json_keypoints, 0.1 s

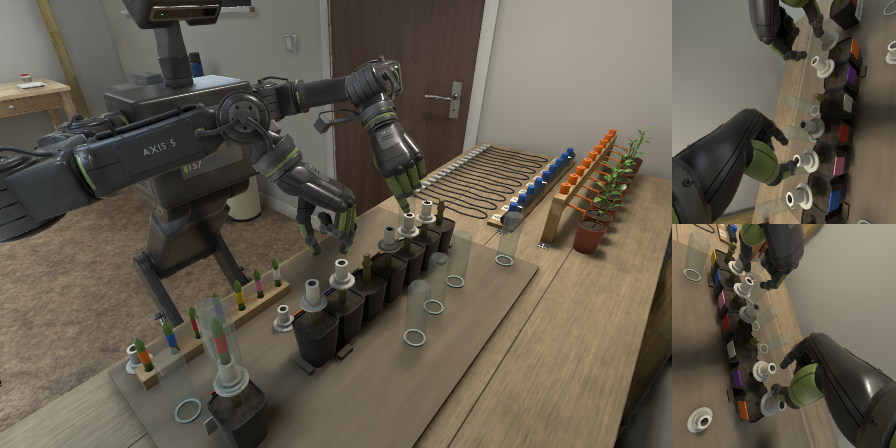R 549 -75 198, 12 -12 -99, 72 69 1, 15, tips 15 25 124, 15 67 125, 6 44 68, -10 41 61, -22 40 55. L 553 119 200, 25 24 -94, -73 69 -2, 16, tips 14 -24 124, 15 -66 126, 7 -44 67, -10 -41 61, -22 -40 55. Base. Camera 880 -413 520, -59 63 -51, 74 67 -3
{"right": {"points": [534.3, -60.5, 316.5, 536.1, -87.2, 198.2, 561.8, -62.7, 198.4], "thumb": [14.5, 25.4, 124.4], "index": [15.1, 67.5, 125.2], "middle": [6.4, 44.3, 68.0], "ring": [-10.4, 40.7, 60.7], "little": [-22.0, 40.3, 54.8]}, "left": {"points": [522.9, 90.4, 312.3, 540.3, 131.2, 199.4, 566.4, 106.5, 200.2], "thumb": [14.2, -24.3, 124.1], "index": [15.3, -66.4, 125.5], "middle": [6.9, -44.2, 66.7], "ring": [-10.1, -41.4, 60.9], "little": [-21.8, -40.1, 54.8]}, "base": [0.0, 0.0, 0.000]}

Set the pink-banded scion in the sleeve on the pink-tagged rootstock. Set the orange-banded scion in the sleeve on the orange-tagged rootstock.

{"right": {"points": [514.4, -98.8, 322.8, 513.1, -123.9, 204.1, 539.3, -100.5, 204.1], "thumb": [14.5, 25.9, 124.3], "index": [14.9, 67.2, 125.1], "middle": [6.4, 44.3, 70.6], "ring": [-10.4, 40.7, 62.4], "little": [-20.8, 39.2, 58.5]}, "left": {"points": [501.0, 54.5, 316.8, 512.8, 90.6, 201.8, 538.4, 68.1, 202.4], "thumb": [14.4, -26.4, 124.4], "index": [15.4, -67.0, 125.4], "middle": [5.9, -44.2, 71.5], "ring": [-10.1, -39.3, 64.7], "little": [-20.7, -38.5, 57.8]}, "base": [-0.1, 0.1, 0.000]}
